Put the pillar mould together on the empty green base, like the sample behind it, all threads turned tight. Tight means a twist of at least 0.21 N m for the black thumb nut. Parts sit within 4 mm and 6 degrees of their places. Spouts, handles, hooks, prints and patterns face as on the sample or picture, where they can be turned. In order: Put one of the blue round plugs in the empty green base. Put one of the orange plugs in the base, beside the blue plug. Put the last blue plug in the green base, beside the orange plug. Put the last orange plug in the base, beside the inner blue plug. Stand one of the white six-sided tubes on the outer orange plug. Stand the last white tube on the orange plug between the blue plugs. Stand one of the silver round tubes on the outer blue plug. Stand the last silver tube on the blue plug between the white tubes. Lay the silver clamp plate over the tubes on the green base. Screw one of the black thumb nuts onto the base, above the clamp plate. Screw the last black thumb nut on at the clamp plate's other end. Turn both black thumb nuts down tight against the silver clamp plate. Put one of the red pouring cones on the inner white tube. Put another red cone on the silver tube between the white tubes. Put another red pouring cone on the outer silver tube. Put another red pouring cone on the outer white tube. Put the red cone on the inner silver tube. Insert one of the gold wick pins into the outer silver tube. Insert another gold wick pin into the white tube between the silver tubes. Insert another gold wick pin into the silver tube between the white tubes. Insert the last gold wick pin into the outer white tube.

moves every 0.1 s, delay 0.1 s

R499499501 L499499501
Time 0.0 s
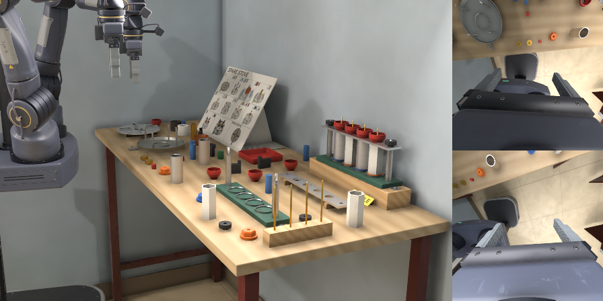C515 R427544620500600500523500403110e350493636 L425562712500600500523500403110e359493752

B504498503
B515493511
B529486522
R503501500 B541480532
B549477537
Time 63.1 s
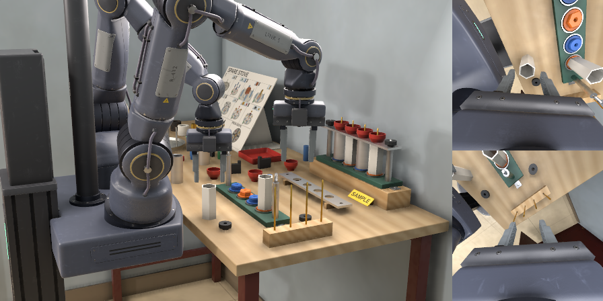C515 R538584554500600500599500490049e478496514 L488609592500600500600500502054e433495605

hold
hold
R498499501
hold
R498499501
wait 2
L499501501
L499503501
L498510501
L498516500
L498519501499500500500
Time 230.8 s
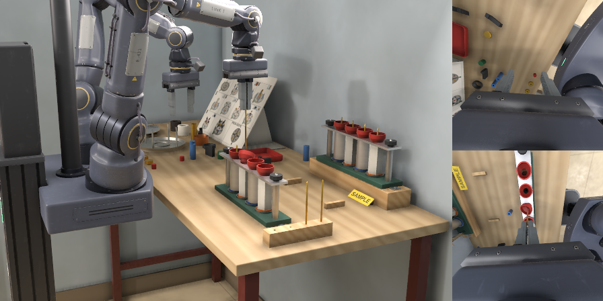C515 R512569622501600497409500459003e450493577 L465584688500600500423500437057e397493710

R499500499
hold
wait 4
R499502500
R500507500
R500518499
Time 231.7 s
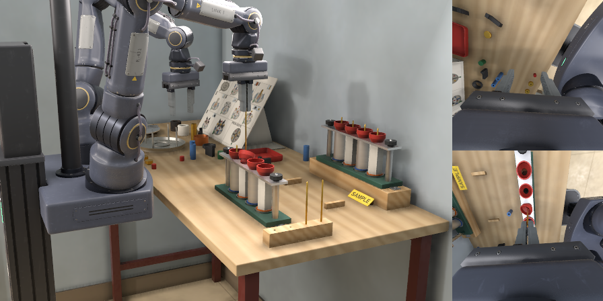C515 R512570622501600497409500459003e450493578 L465584688500600500423500437057e397493710

R499529499e505499511
R499536499500500501500
R499538500
R499535499
R498529500
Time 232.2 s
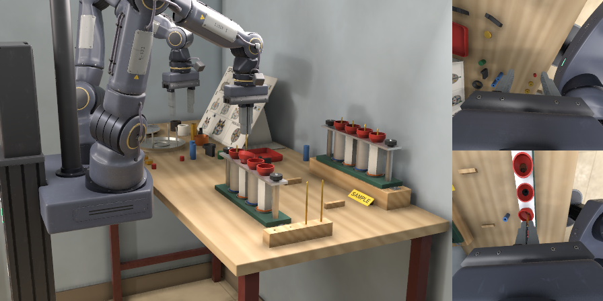C515 R512588621500600497409499459003e455493584 L465584688500600500423500437057e397493710

R499520500
R499512500
R499506500
R499503500
hold
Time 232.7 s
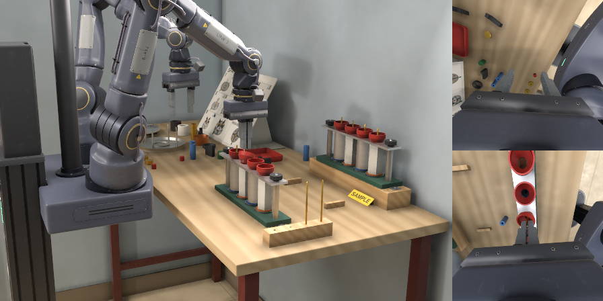C515 R512595622500600498409499459003e457493587 L465584688500600500423500437057e397493710

hold
R499503499
R499505499
R499508500
R499510500
R499510500
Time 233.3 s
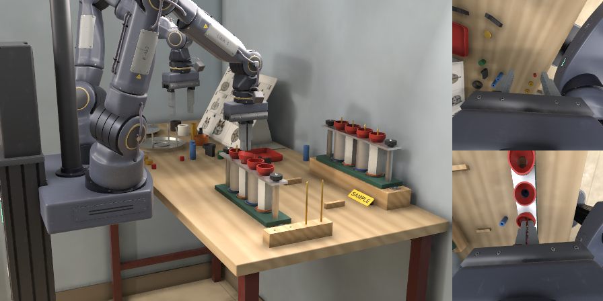C515 R512597622500600497409499459003e458494589 L465584688500600500423500437057e397493710

R498508499
R498505499
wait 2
R499503499
R499501499500500500518
hold
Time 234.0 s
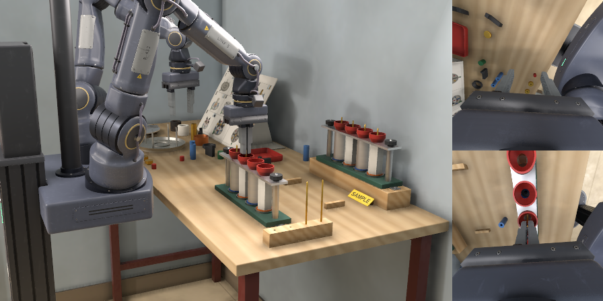C515 R512598622501600497409499459003e459494589 L465585688500600500423500437057e397493710

hold
hold
hold
hold
hold
hold
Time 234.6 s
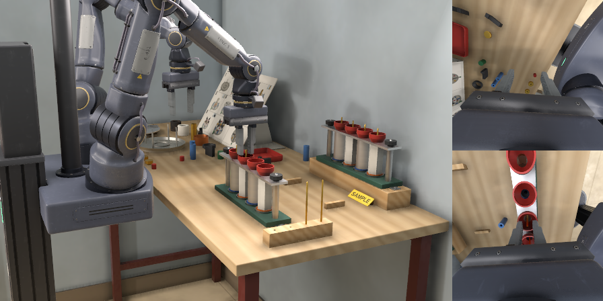C515 R512599622501600497409500459021e459494589 L465584688500600500423500437057e397493710

R499498500
R499495500
R499488499
R500481498500500500503
R503476493
R507475486
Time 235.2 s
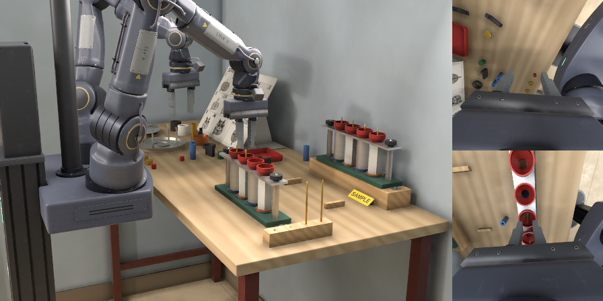C515 R512593621501600497409500459021e457493587 L465584688500600500423500437057e397493710

R513481474
R518489464501500500500
R522496458
R523499456
R523501455
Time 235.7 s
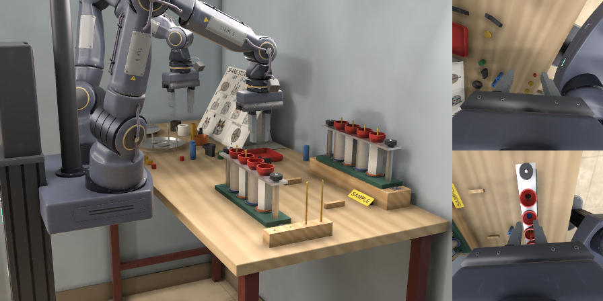C515 R523586602500600499409500459024e455494580 L465584688500600500423500437057e397493710

R524502453500500500500
R524502454
R524501453500500500500
R524501454
R524502455501500500500
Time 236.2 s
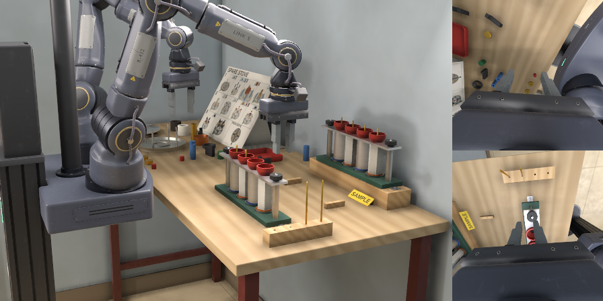C515 R536587577500600499409499459024e464497581 L465584688500600500423500437057e397493710

R522505458
R519509463
R514512473
R508513483
R504509492
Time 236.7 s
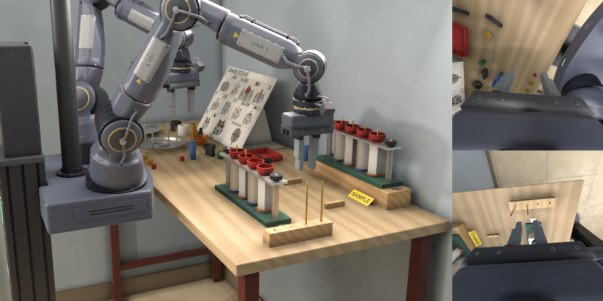C515 R545592561499600500409499459024e475502580 L465584688500600500423500437057e397493710

R501504497
hold
hold
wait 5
R499501500
R499505500
